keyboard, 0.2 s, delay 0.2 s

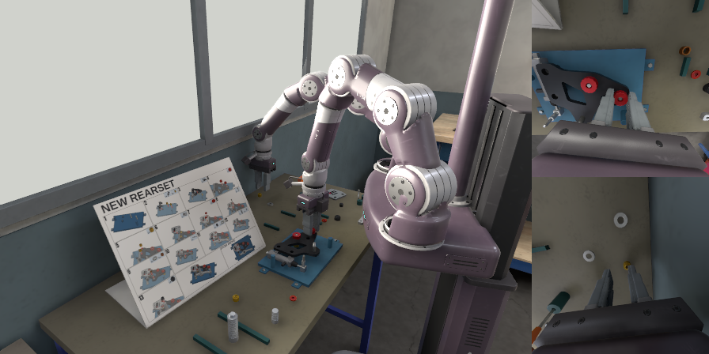R -11 572 1247, 0 100 0, -83 0 56, 29. L 143 565 918, 0 100 0, 72 0 69, 25. Base. Camera 623, 0 39 92, 100 0 0

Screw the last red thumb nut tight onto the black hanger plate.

L> z10
